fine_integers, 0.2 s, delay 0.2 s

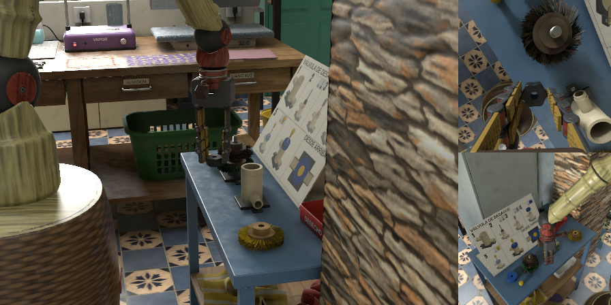R 431 358 91, 0 -1 -100, 91 -42 0, 39. Camera 229 -1057 588, 16 93 -33, 99 -17 -1
43123,35848,9145,26362,16949,-159,3939

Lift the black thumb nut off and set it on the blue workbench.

43038,35739,3545,26395,16973,-129,2789
